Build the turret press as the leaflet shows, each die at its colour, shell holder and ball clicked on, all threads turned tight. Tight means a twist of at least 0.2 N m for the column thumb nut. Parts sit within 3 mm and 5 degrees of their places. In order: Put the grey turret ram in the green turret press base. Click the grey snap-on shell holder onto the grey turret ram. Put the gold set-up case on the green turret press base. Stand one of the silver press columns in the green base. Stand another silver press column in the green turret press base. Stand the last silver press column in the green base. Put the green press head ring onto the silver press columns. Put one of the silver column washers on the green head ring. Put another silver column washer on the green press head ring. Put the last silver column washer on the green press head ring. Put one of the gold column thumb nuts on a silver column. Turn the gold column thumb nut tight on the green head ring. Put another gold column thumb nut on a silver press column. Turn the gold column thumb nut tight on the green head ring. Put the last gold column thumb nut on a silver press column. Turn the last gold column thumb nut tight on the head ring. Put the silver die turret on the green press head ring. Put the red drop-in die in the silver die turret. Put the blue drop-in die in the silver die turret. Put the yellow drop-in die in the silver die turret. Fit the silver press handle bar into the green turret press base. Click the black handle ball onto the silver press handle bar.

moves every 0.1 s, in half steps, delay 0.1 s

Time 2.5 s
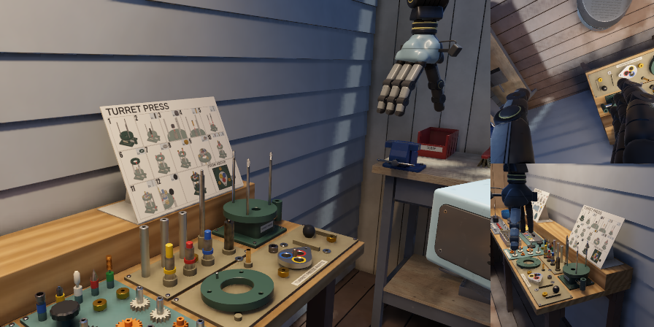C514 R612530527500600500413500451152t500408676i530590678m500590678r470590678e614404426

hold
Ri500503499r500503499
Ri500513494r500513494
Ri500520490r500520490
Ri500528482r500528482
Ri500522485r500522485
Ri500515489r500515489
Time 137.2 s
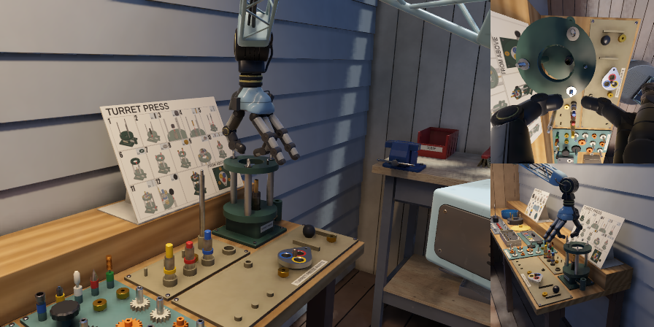C514 R504563523500600502579501439029t500473658i530623659m500525661r470621660e520453416

Rr500502499
Ri500501499
hold
Rt500498503m500503502
Rt500488512m500516512
Rt500461521m500540519
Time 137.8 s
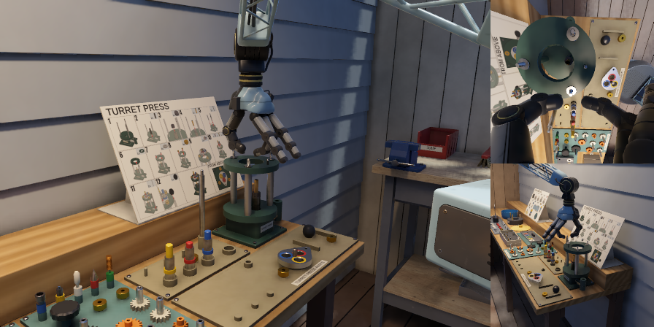C514 R504563523500600502579501439031t500472659i530625657m500526662r470625657e520453416

Rt500448517m500551516
Rt500448507m500544506
hold
Rt500482496m500515497
hold
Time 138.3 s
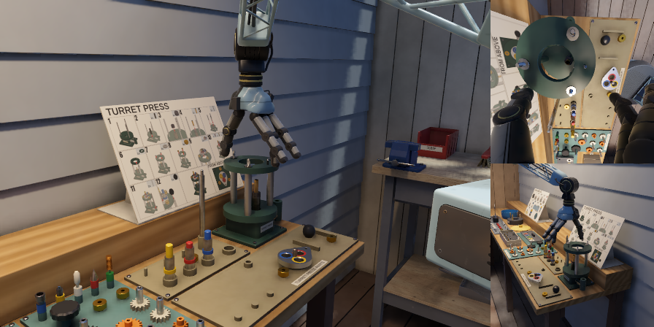C514 R504563523500600502579501439148t500412678i530625657m500584679r470625657e520453416

hold
R502488499t500501500m500495500
R502478496t500505500m500491500
R507474485500496500500t500509500m500488500
R511478475499492498500t500511500m500489500
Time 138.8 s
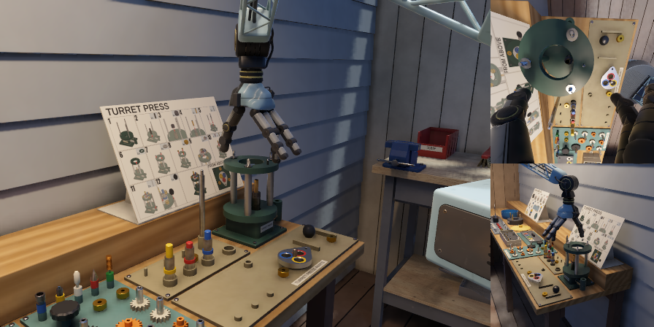C514 R505560523500600502579501439147t500412676i530625657m500582678r470625657e520451415

R516488461499486498500t500510499m500490500
R522502449499482498500t500508499m500490500
R525518442500482500500t500507500m500489500e500470463
R524528441499482498500t500507500m500488500e497476465
R525534442499482498500t500508500m500488500e499480471
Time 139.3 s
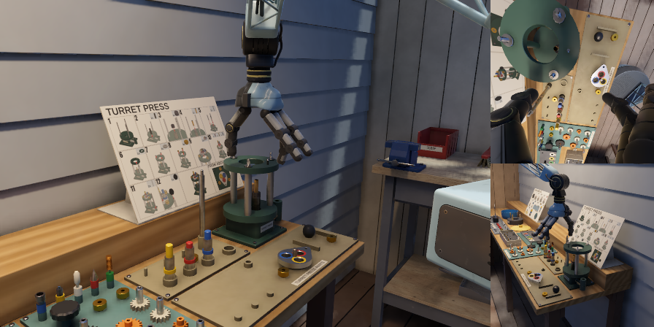C514 R510561510500600501587501451117t500425676i530625657m500566678r470625657e521442407

R524538445499482498500t500508500m500488500
R524542448499482498500t500508500m500489500
R521542447499484498500t500509500m500489500
R521546450499484498500t500509500m500488500
R521548450499484498500t500510500m500488500
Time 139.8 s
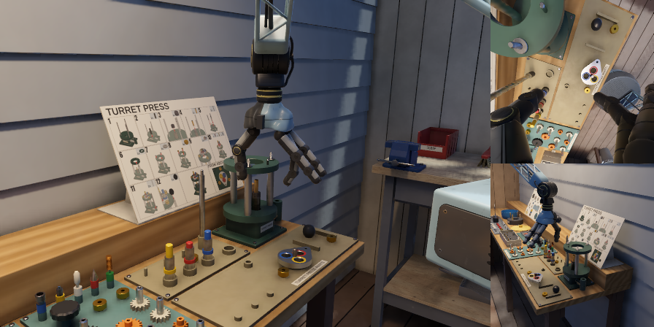C514 R516572496501600501594500466089t500436676i530625657m500549678r470625657e522437401

R521548455499484498500t500510500m500488500
R519550454499486498500t500510500m500488500
R520552456500486500500t500509500m500495500e496504498
R518554457500486500500t500509500m500495500
R519554459499488498500t500510500m500496500
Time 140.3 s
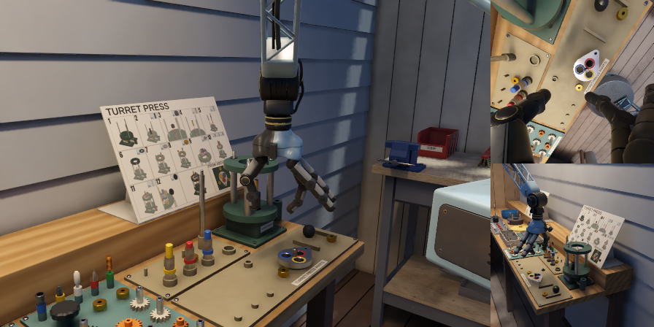C514 R521586483501600500598499480062t500449676i530625657m500534678r470625657e522437399

R517556463499488498500t500512500
R515558467500488500500t500512500
R512556472500492500500t500508500
R509550479500494500500t500505499i500498502m500491498r500498502
R507544485500496500500i500500501m500499500r500500499
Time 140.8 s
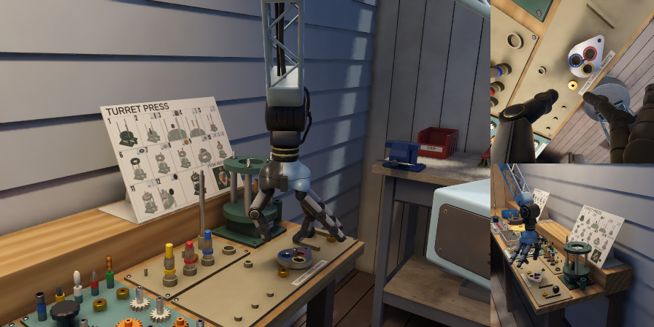C514 R525601474502600500599498490044t500463676i530625657m500530678r470625657e521440403

R504534492t500505499m500501500
R502526496500498500500t500504500r500501499
R500520497i500501499r500505496
R500516500r500505496
R500510500r500502498
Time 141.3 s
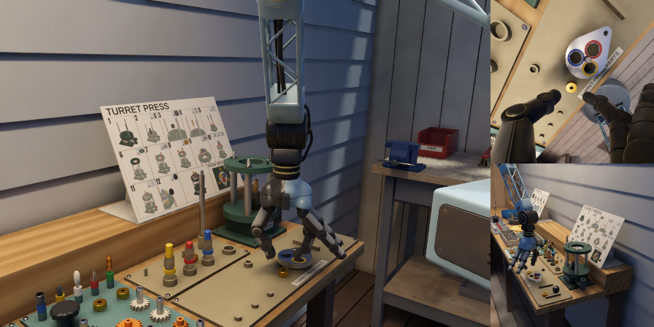C514 R525609472502600500600498492039t500467676i530623659m500529678r470624658e520444407

R500508500
Rr500500499
R500502500
Rr500504496
hold
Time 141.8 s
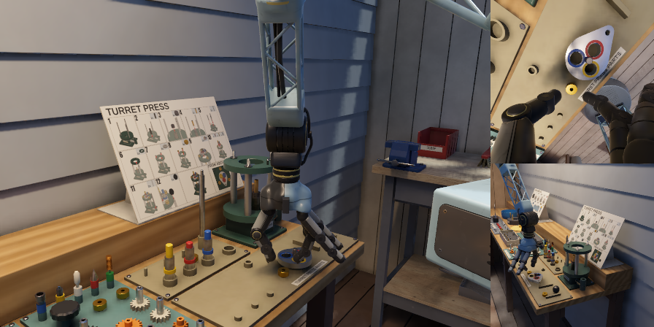C514 R525610472502600500600498492038t500468676i530623658m500530678r470621661e520446408

Rr500505496
Rr500505496
R500504500r500503497
R500518500498502501500e496514508
R500532500r500501499e493524515
R502536499r500503497
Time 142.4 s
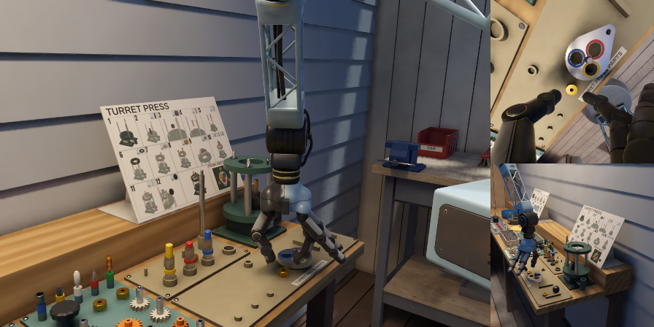C514 R525612472501600500600499491038t500468676i530623658m500530678r470623659e519447409

R502532499
R502522499r500503497
R500512500
hold
hold
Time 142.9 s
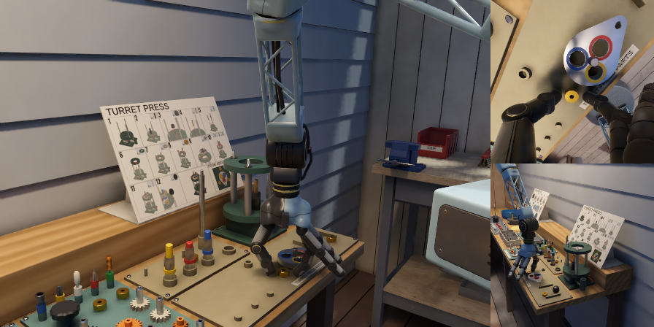C514 R525619472501600499600499491038t500469676i530623658m500530678r470622659e518452412

Rt500499500i500504496m500493500r500505496
Rt500512500m500491499
Ri500504496m500491499r500504496
Ri500505496m500491499r500501499
Rt500506500m500491499
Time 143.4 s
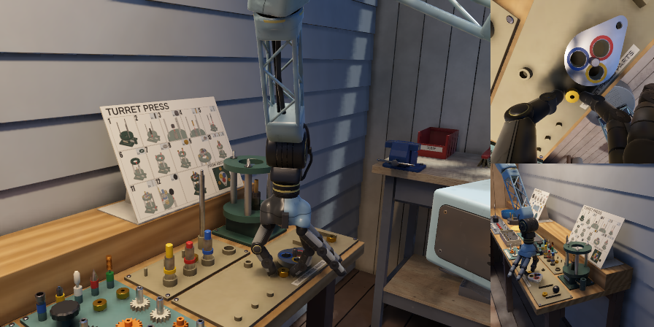C514 R525619472501600500600499491025t500474676i530624658m500522677r470626655e519451412

R503504500i500502498
Rm500490498
Ri500499501
hold
hold
R501488502
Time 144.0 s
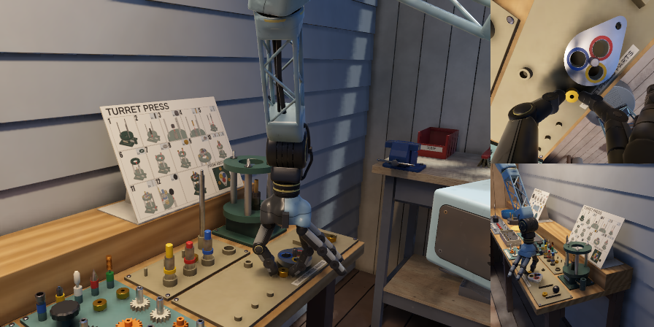C514 R525619472501600500600499491022t500476677i530626655m500521679r470626656e519451413

R501468502
R499442506500496500500
R499426513500490500500t500506499m500492497
R500416530500480500500
R496412545499470498500e517462483
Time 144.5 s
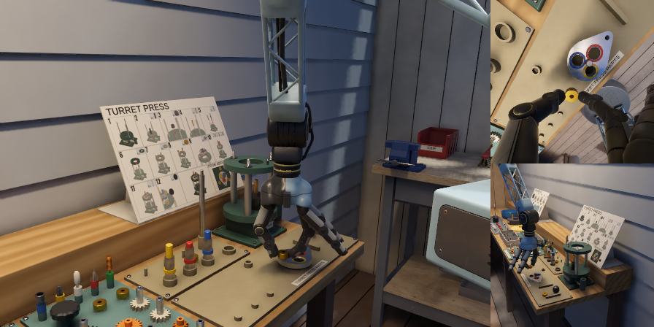C514 R525606475501600500600499497022t500475677i530626655m500520679r470626656e521444408

R496414560499464498500
R494422566499458498500
R494426574500454500500
R495430578500452500500
R495432578500450500500
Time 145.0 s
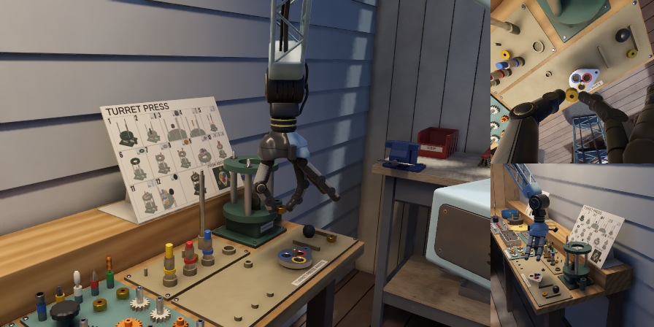C514 R524584492501600500594499534022t500476677i530626655m500521679r470626656e528435408

R495436581502448499500
R494440584500446500500
R494444586500446500500
R493446589501444502500e530508548
R493448589501442502500
